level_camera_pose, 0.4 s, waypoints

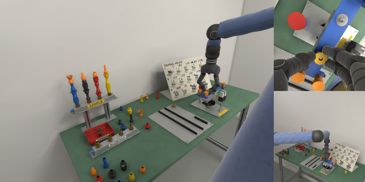R 431 487 950, 0 100 0, 88 0 -48, 15, tips 0 -19 176, 15 15 177, -15 22 178. Base. Camera 1495, -3 44 90, 100 7 0
R608622487500600500588500452015t500500500i500500500m500500500 B500500500

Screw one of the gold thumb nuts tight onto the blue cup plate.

R608622487500600500573500432000t500528486i500483493m500474490
